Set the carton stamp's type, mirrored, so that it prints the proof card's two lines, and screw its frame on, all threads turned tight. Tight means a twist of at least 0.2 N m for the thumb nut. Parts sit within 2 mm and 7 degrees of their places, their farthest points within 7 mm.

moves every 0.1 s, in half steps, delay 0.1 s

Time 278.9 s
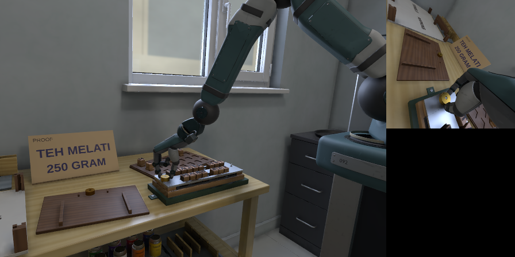C511 R483575432500600500407500537011t510528624i516565625m506544571e551445409

hold
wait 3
Rm500500502
Rm500499503
hold
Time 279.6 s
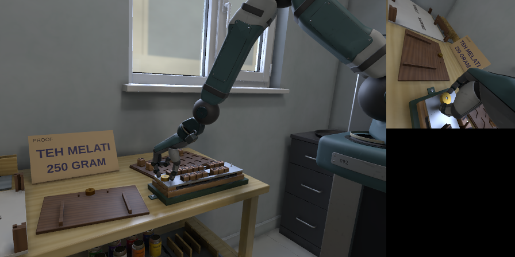C511 R483575432500600500407500537017t515524624i515569625m506544571e551445409

Rt500497500i500503500m500500502
hold
Ri500502500
hold
R500486500
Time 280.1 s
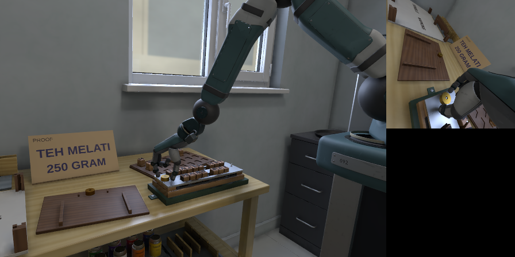C511 R483575432500600500407500537021t515522624i515572625m507543574e551445409

R500456500
R493430499
R478416496500498500500
R451428492499494498500
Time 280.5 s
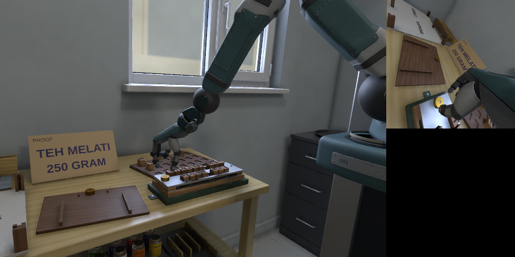C511 R482563432500600500407500537021t515522624i515572625m507544574e557438406

R418456488499492498500
R393484485500490500500
R385502482500490500500
R387514481500490500500
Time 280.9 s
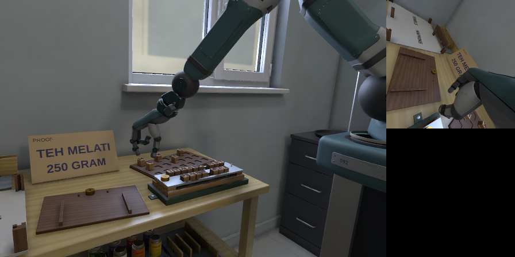C511 R465557430501600500405501531021t515522624i515572625m507544574e554440405

R391526480501492502500
R393542480499492503500
R399556482499494503500
R410560486501494502500
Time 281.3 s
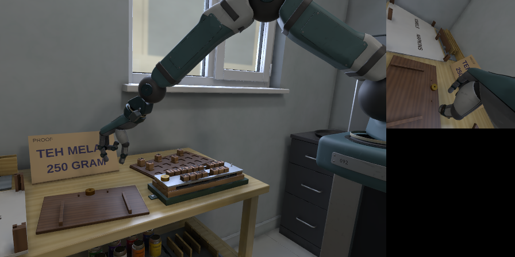C511 R441565426501600500403501525021t515522624i515572625m507544574e538459405

R423556486
R444544488501496502500
R472524494
hold
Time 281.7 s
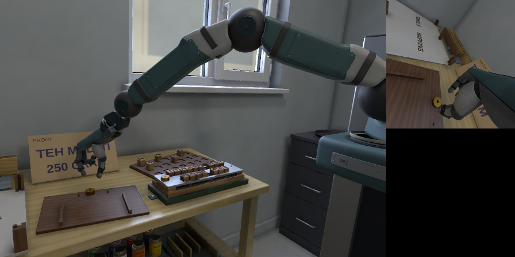C511 R429573424501600500403501522021t515522624i515572625m507544574e531472404

R500500500
hold
R498512501
R498530501
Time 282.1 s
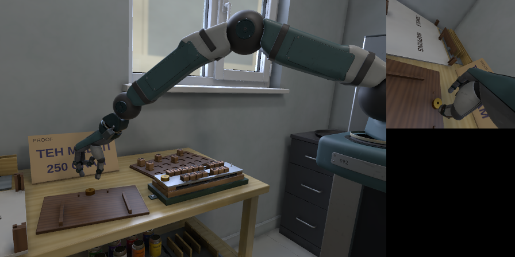C511 R429574424500600500403500522021t515522624i515572625m507544574e530473404

R499546503
R498550501
R500542500t500503500i500498500
R500528500t500507499i500494499m500500498
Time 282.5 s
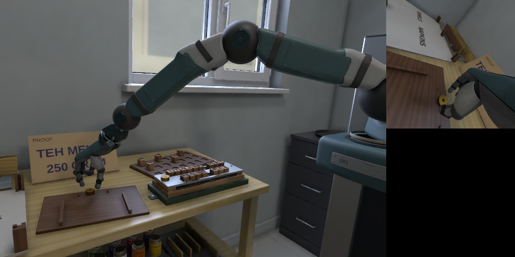C511 R429583424501600500403501522021t515522624i515572625m507544574e528479405

R500516500t500505500i500495500m499500500
R500508500t500504500i500496500m500500501
R500504500i500497501
Rt500501500i500499500
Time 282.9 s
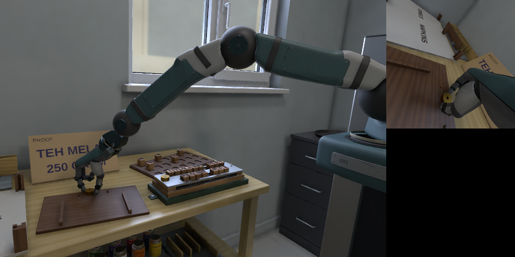C511 R429586424500600500403500522013t515527624i515567625m506543574e527482405

Rt500504499i501495499m500500498
Rt500508498i501492497m500500497
Rt500509498i501491498m500500497
R502496499t501510498i501491498m500500497
R500490500m500500497
R500472500i501490498m500500497
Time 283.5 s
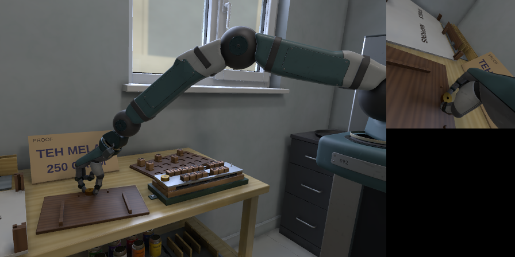C511 R429586424500600500403500522011t515528624i516565625m507544571e527482405

R500442500m500500497
R512420505500502500500
R535416516500504500500t500508498i501491497m500500497
R564434528500508500500t500507499i501493498m500500497
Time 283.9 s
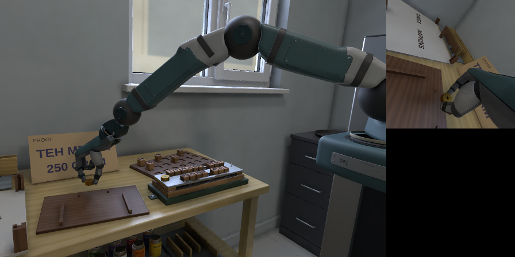C511 R429576424500600500403500523011t516529624i515565626m507544567e530474405

R587464539499510498500t500505499i501494498m500500497
R601488543499512498500t500507498m500501498
R606500545499512498500
R607500546500512500500i501493498
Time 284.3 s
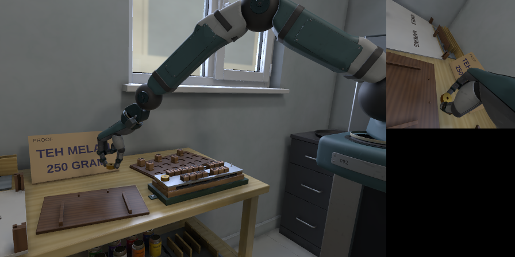C511 R445567431500600500404500529011t515528624i515565625m507544564e539458407

R610500547499514498500t501509498i501491498
R607500546499514498500i501490498m500500499
R607500546499516498500t501510498
R605500547499516498500
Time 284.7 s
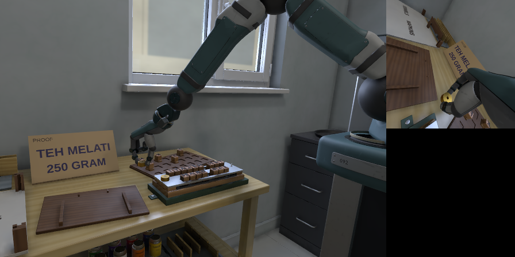C511 R467567440500600500408500538011t516529624i515565625m507545563e549447411

R608500548499518498500t500509498i501491498
R608502548501518497500t500507498i501492498
R608500548502518499500t500505498i501494498
R606500549502520499500t500504499i501495499m500500501
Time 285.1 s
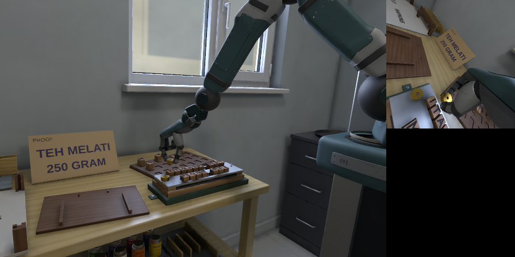C511 R491567450500600500414500551011t515529624i515565626m507545563e560439415

R608500548499522498500i501496499m500500502
R608500548499524498500t500508498i501493498
R608500548499524498500t501510498i502490497
R609500550502524499500m500500499
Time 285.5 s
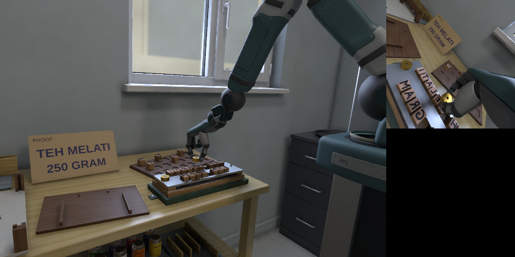C511 R510567458500600499422500562012t515528624i515565625m507544564e567436418

R609500550502526499500t501511498
R603500548500526500500
R591500541499524498500
R570500532499518498500
